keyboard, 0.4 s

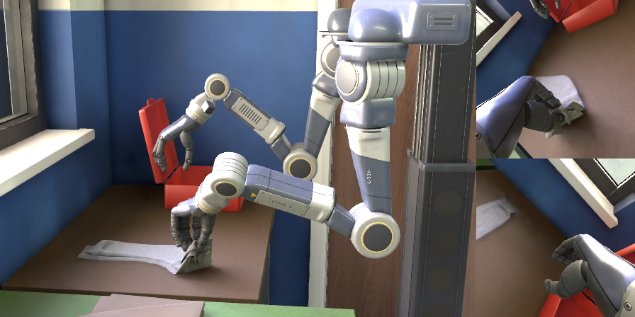R -165 408 1581, 0 100 0, -100 0 -9, 40, tips 15 19 124, 21 74 125, 4 75 125, -13 75 121, -27 77 109. L -87 498 1258, -8 99 12, 59 14 -80, 0, tips 15 -35 125, 21 -51 126, 3 -49 126, -13 -47 122, -28 -49 109. Base. Camera 1362, 0 24 97, 100 0 0

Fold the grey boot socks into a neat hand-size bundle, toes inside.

R> d8 w12 x1 L> a24 r39 w37 k2 q9 l2 x1
